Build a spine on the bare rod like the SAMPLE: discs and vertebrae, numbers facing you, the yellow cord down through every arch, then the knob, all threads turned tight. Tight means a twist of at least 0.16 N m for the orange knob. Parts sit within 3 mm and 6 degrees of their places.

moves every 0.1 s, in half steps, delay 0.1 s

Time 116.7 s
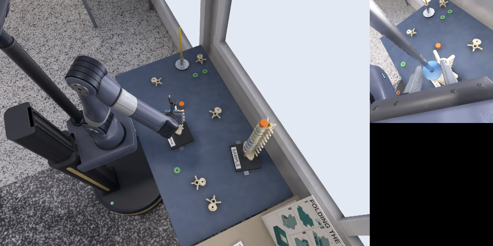C565 R477756379500574567600500500043e423649354

R499460480500504500500
R499430484496518501500
R499406494492534501500
R502396511488548502500
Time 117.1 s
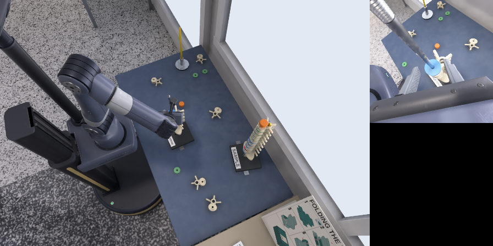C565 R477748376504575566600500494054e415647356

R508402526487558504500
R521424536487564506500
R534444542489566506500
R549474545493566507500
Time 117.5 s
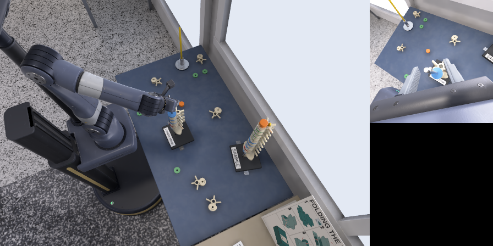C565 R479728381526582551589500455054e387646363

R561502546495566507540
R570532546497564506540
R570554544497562504540
R566572541500560502533
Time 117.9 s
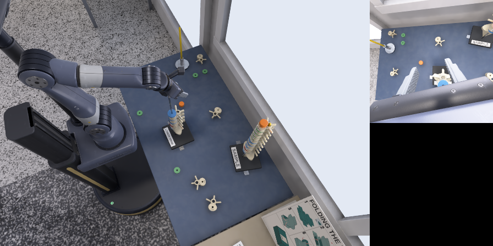C565 R491727391542586530558500419064e389646359

R565584537500556500500
R560592532500552498500
R556596529500550498500
R552600527501548496500
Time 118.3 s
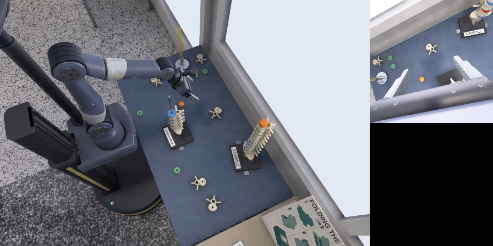C565 R505744400550586510520499402097e410647366

R547600522501544494500
R545602520501544494500
R543602519499544492500
R542604517497542491500
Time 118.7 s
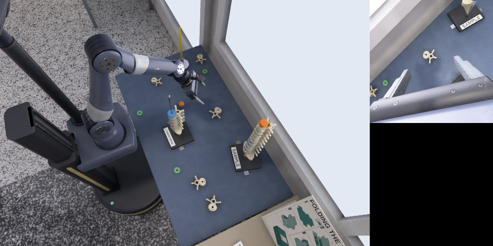C565 R516765406554584493486500401097e433655381

R540604515496542489500
R540604515494540489500
R538602514494538489500
R533596509493534491500
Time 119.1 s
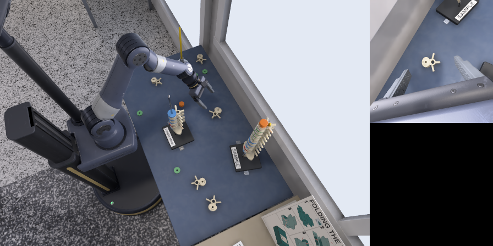C565 R525787411555580474457500410097e451672397

R528582504495528491500
R520560499497518493500
R513540496498510498500
R505518497498504498500
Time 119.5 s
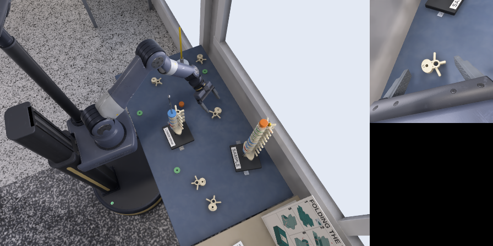C565 R531805413552575460439500420097e462690408

hold
R498500498500500500500
hold
hold
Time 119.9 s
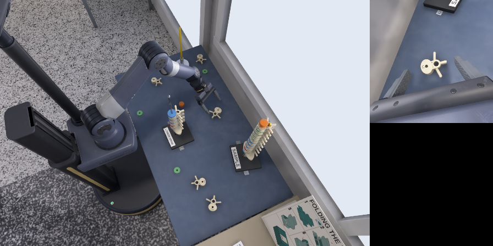C565 R532807413552574458438500422097e463693409

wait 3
R498498498
hold
hold
R506510491
R512526486
R517540483500498500500
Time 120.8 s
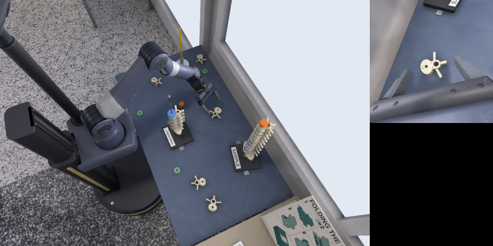C565 R532808412552574458438500422097e463694408

R517546483
R514544486
R508538489
R505530495
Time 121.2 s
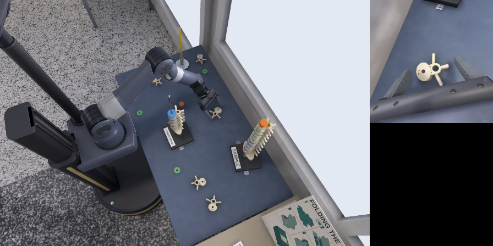C565 R536817409552575459439499421097e468702408

R501520496
R500508498
hold
hold
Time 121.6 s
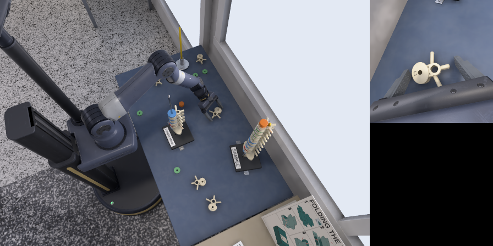C565 R537822408552574459439499421097e470706408

R498500500500500500460
R498500500500500500460
R498498498502500500460
R498498498502500500460
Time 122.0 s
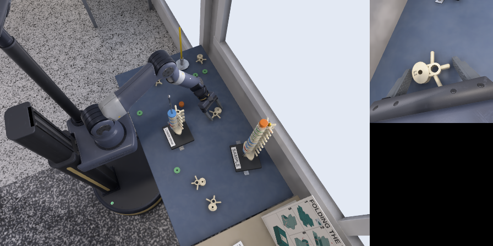C565 R537823408552574459439499421085e470706408

R498498498500500500460
R500498500500500500490
R500498500500500500490
R498498498500500500490
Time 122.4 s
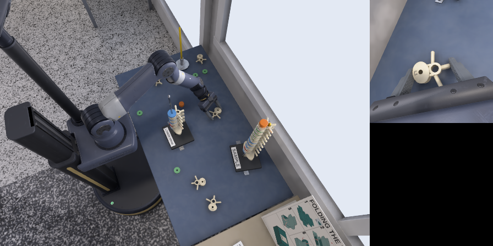C565 R537822408552575459439500421076e470705408

hold
hold
hold
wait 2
R498478500500498500500
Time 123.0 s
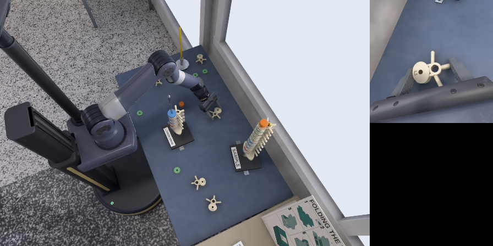C565 R537822408552575459439499421076e470705408

R494454499502494500500
R483426495503486505500
R473410494505478507500
R465400492507470509500
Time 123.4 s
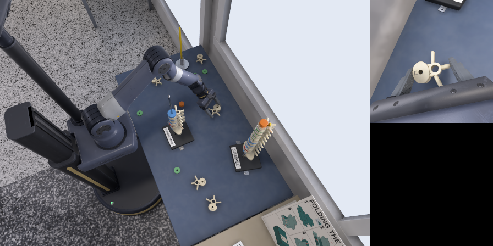C565 R534811408554576464445500416076e467696406

R459398491506466513500
R455400491506462513500
R453402490504460513500
R451402488502458512500
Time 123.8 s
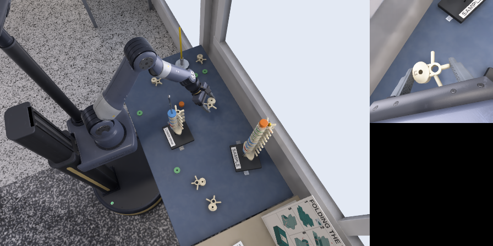C565 R525790407554582482469500405076e455673394

R449400490502456511500
R447402489503456509500
R447406489501456506500
R449410488499454504500
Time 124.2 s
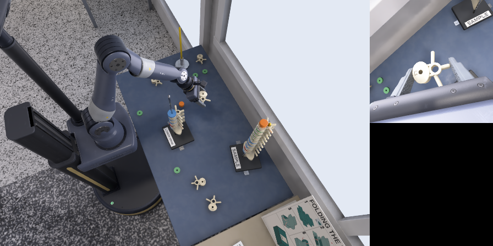C565 R515769405551586501501500400076e437656380

R450410486500450502500
R452414484500450502500
R452414484500448500500
R454416484502444500500
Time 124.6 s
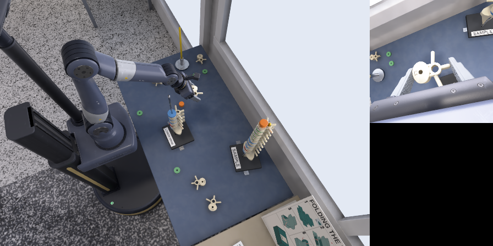C565 R504750401547586518536500407076e416648368

R454414482502440498500
R457414479505434497500
R461420477507434495500
R465426476507434495500
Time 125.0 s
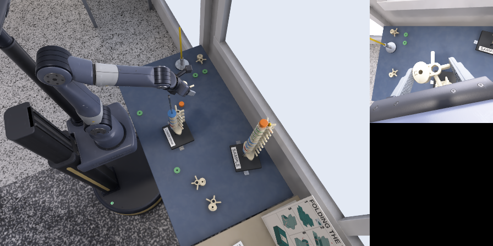C565 R494732397536585539573500432076e399646361

R470434475507434495500
R474442473509434497500
R477448470510434500500
R477454468510434500500
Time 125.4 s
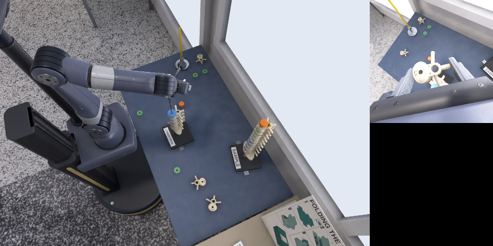C565 R488718391515581556596500474076e397646361

R477458466510432500500
R479466468510438502500
R481474469510444502500
R484486475508454503500
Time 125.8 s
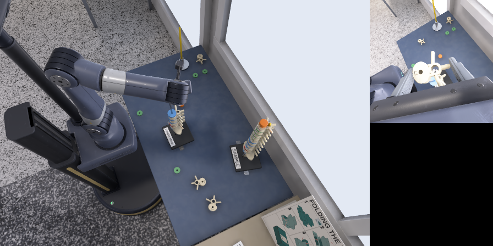C565 R483710384487577563598500520076e407646360

R491498482506470503500
R496504489504482503500
R497502495
hold
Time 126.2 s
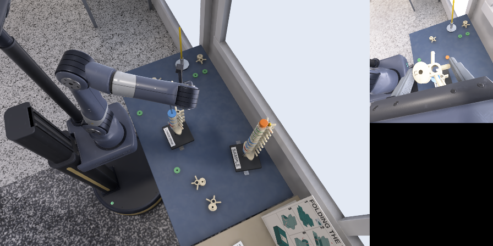C565 R481710381473574561592501540076e415647358

R498500500
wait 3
R500500500
hold
R500500502
R500500500
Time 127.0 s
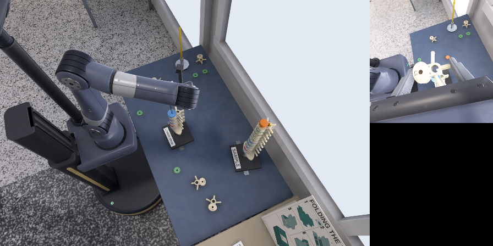C565 R481710381473574561592501540076e415647358

hold
R500500500
R500508500500500498500
R500518500
R498522500
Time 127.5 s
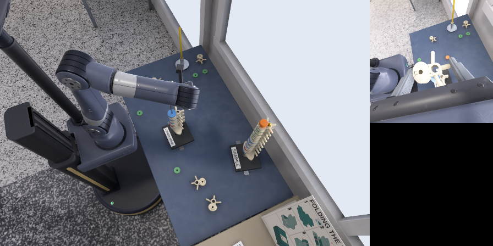C565 R481711381473574561592500540076e415647358

R498522500
R500530500
R500544500
R500560500
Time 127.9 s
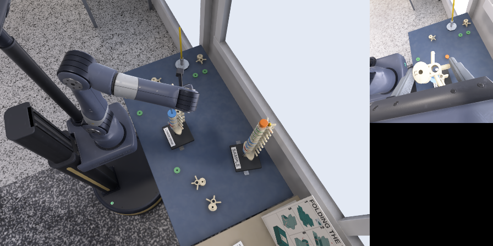C565 R481716381474574561592500540076e417648358

R498572500
R498576498
R500576498
R500574498
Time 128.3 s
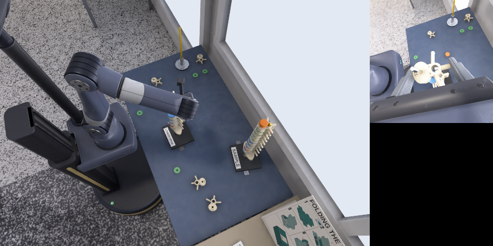C565 R481731381473574561592500540076e422649357

R500572500
R500562500
R498552500
R498538500
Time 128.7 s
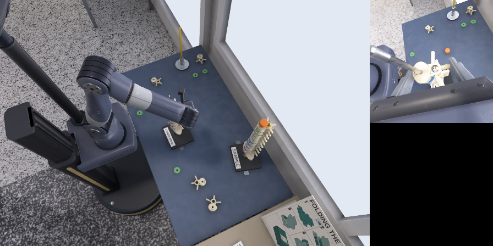C565 R481747381473574561592500540076e430651356

R500526498
R500512498
hold
R498500500
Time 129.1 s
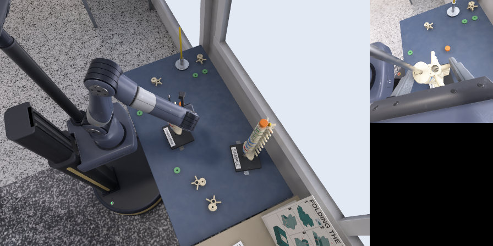C565 R481753381474574561592500540076e434653355

hold
hold
R500500500500500500515
R500498498
R504482490
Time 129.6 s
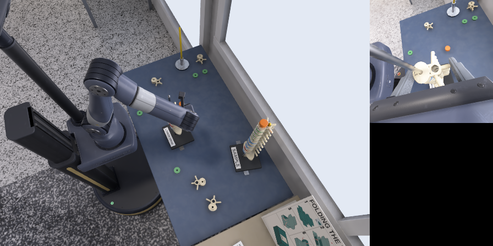C565 R481753381474574561592500540080e434653355

R506468479
R512464453500504500500
R516472428500508500462
R512504415500512500500
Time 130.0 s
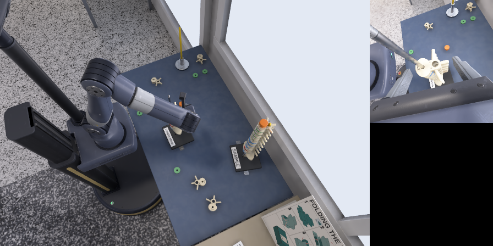C565 R483747376475574562592500538091e432652354

R504540412500516500500
R499564417500516500500
R494574424498516500500
R491582430498516500500
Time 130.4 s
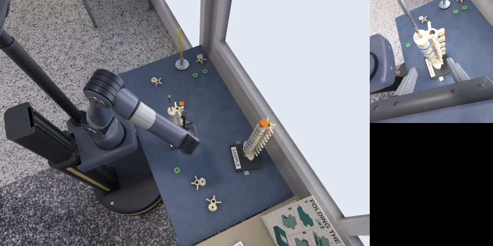C565 R485754358481574564596500528062e436655345

R491586432500514500500
R490588436500514500500
R490586440498514500500
R490588440498514500500
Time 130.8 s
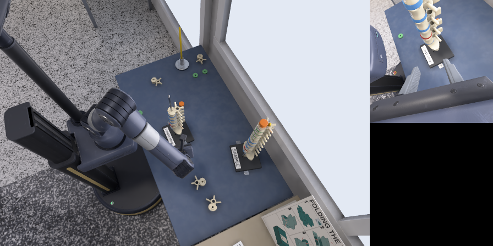C565 R483772343488574566598500518053e444663332

R490588440498514500500
R489588442498514500500
R489586445498514500500
R491580456500512500500
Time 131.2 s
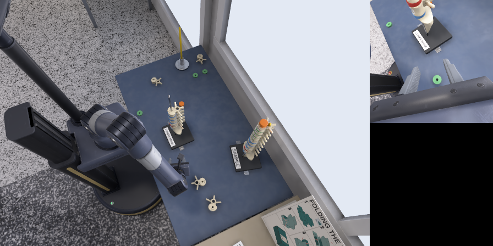C565 R481791330495574567600500507053e450675318

R493570466500510500500
R495552481
R497534493498502500500
R498518500
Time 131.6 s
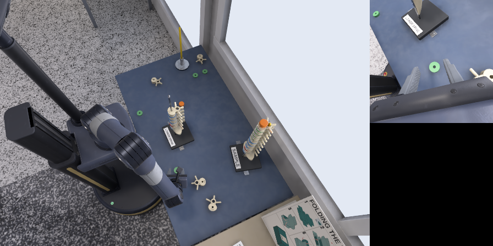C565 R480806322500574568600500500053e453687308

hold
hold
R500498502
hold
hold
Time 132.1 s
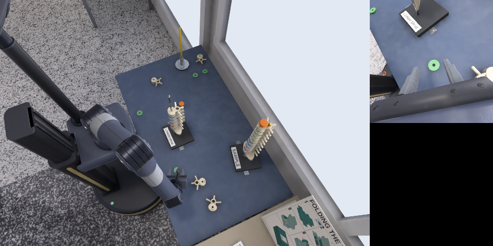C565 R479809322500574567600500500053e454688307

R500498502
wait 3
R500512510
R499526518
R498536524
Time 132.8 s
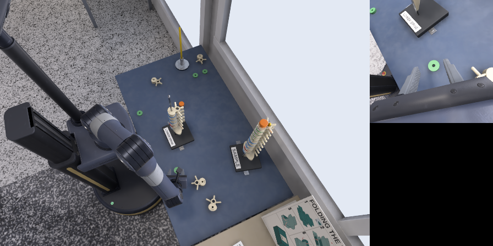C565 R480810323500574567600500500053e454689307

R498544524
R499544520
R500538514
R499528508
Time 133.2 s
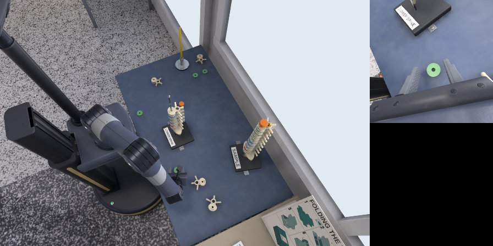C565 R479818328500574567600500500053e458695307

R499520504
hold
R500502500
R500500500500502500460
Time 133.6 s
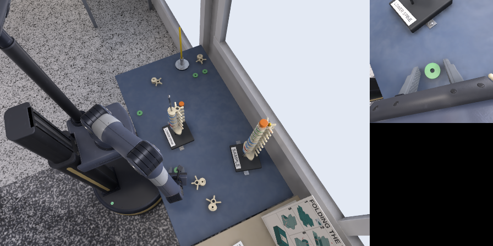C565 R479823329500574567600500500053e460699306

R500500500500502500460
R500500500500500500460
R500500502500500500460
hold
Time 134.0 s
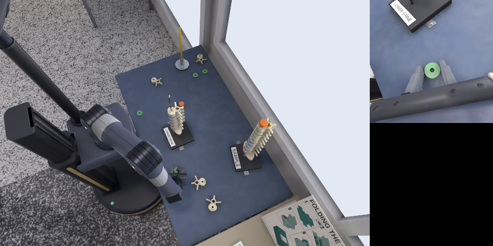C565 R479823328500574567600500499032e460699306

hold
hold
hold
R500478502
R499452506
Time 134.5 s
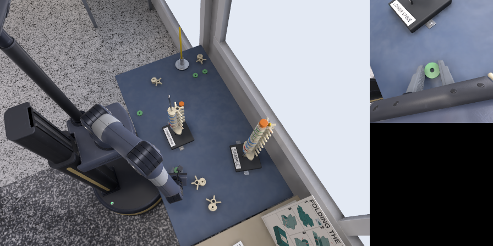C565 R479823329500574567600500499032e460699306

R498422512
R497402520
R496392526
R495388532
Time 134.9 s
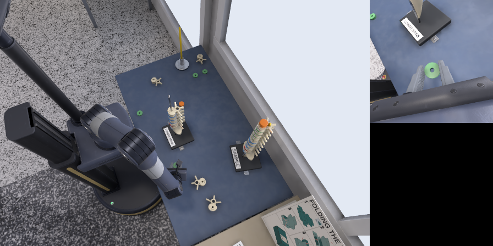C565 R479805331501574567600500499032e455685312

R495388534
R495390534
R495390534500500500500
R494392536
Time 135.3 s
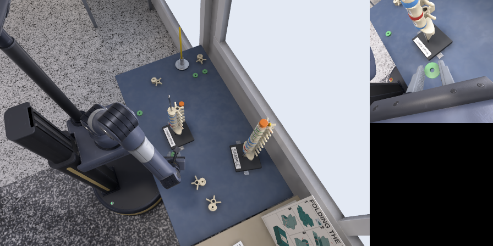C565 R478781338501575567600500499032e444667324

R496392538
R496392538
R496390538
R496390538
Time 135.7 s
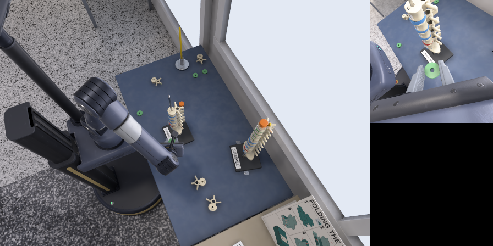C565 R477758346501575566600500499032e430654339

R498394540
R497394542
R498396548
R499398555
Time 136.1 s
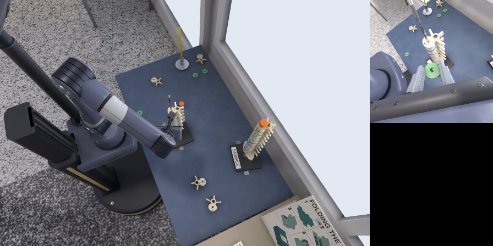C565 R476735355501575566600500499032e415648351

R502404563
R503414569
R502432573
R503450569
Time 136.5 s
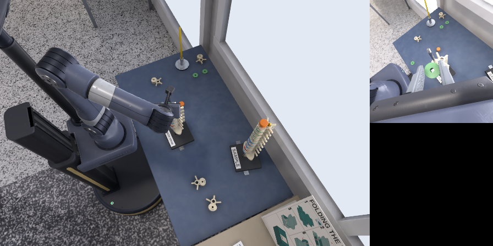C565 R477715369501575566600500499032e402646359

R504476551
R504494535
R503502517
R501502504502500500500
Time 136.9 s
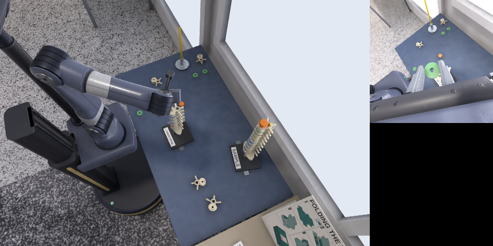C565 R477711380501575567600500499032e397646361

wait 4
R500500498
hold
R500500498
hold
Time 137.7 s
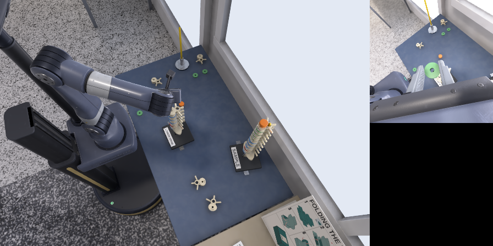C565 R477711379501574567600500499032e398646361

hold
R500510498
R500520498
R500524498
R500526498
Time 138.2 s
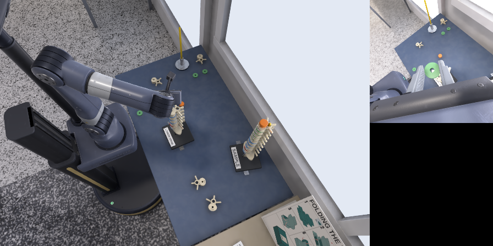C565 R477714379500574567600500499032e398646361

R500538500
R500552500
R500566500
R500574498
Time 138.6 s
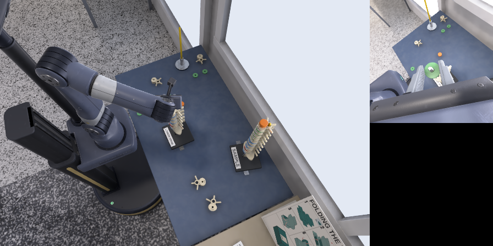C565 R477723379500574567600500499032e401646360

R500578498
R500578500
R500568500
R500556498
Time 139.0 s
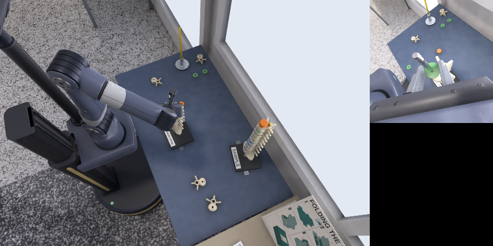C565 R477740379500574567600500499032e410646358

R498540498
R500526500
R500514500
hold
